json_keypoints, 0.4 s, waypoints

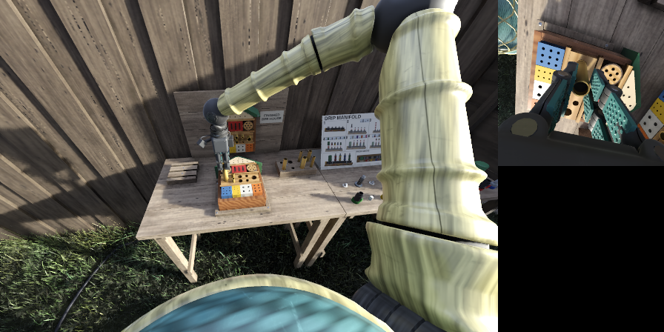R 676 -62 198, 0 0 -100, 99 -15 0, 21. Base. Camera 131 -23 669, 72 -20 -67, -27 -96 0
{"arm": {"points": [676.2, -61.7, 318.3, 656.2, -58.9, 198.3, 696.5, -65.2, 198.3]}, "base": [0.0, 0.0, 0.000]}

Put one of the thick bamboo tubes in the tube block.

{"arm": {"points": [676.2, -60.3, 272.3, 666.4, -60.1, 152.3, 686.7, -63.0, 152.4]}, "base": [0.4, 0.0, 0.000]}
